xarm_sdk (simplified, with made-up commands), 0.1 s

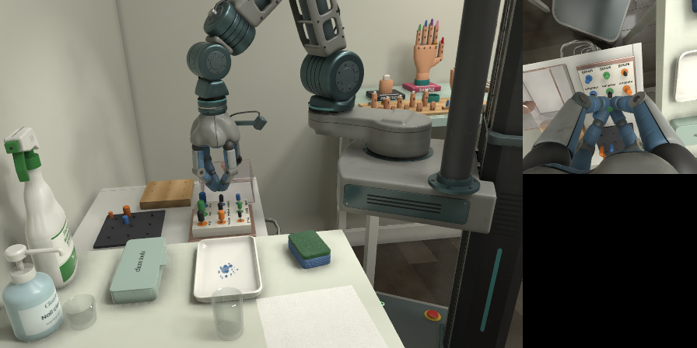R 408 229 110, 0 0 -100, 44 90 0, 6, tips 0 -12 157, 12 0 157, 0 13 158, -12 0 157. Base. Camera -20 951 485, 38 -84 -40, -92 -39 -4
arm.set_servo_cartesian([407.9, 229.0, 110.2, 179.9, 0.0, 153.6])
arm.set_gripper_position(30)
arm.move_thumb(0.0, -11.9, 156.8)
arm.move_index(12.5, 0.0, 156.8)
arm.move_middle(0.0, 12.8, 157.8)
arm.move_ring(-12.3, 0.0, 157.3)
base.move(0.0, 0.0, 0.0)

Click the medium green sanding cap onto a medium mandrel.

arm.set_servo_cartesian([408.4, 230.1, 101.0, 179.8, 0.0, 153.6])
arm.set_gripper_position(0)
arm.move_thumb(0.0, 11.8, 141.4)
arm.move_index(-20.4, 0.0, 131.8)
arm.move_middle(0.0, -23.6, 130.2)
arm.move_ring(21.5, 0.0, 131.3)
